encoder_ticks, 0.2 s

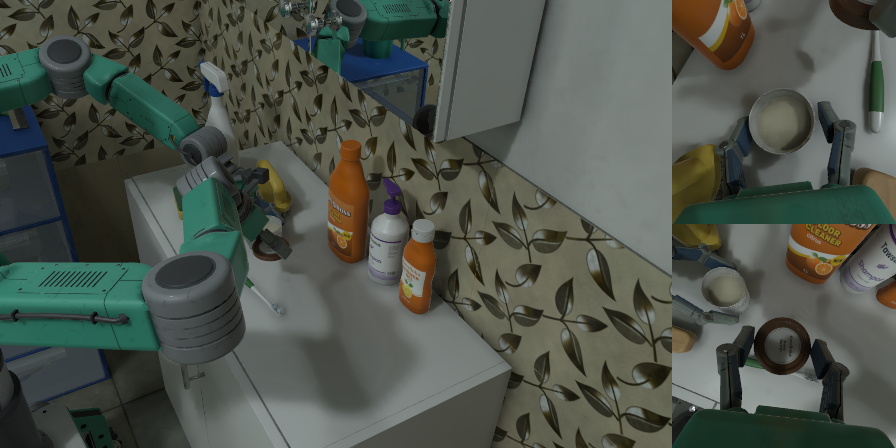R joints 109 54 70 122 64 65 68, 542 -264 945, 57 7 -82, 13 -99 0, 69. L joints 98 1 65 72 108 25 -3, 599 -158 878, 26 -65 -72, -93 -38 0, 77. Torso joints 259. Camera 46 -1079 1679, 50 63 -59, 79 -61 3
3287,2662,2846,3436,2780,2783,2822,69,3159,2055,2790,2862,3281,2333,2011,77,259

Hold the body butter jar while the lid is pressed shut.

3270,2581,2857,3392,2783,2766,2827,55,3081,2105,2870,2867,3302,2311,1850,77,260
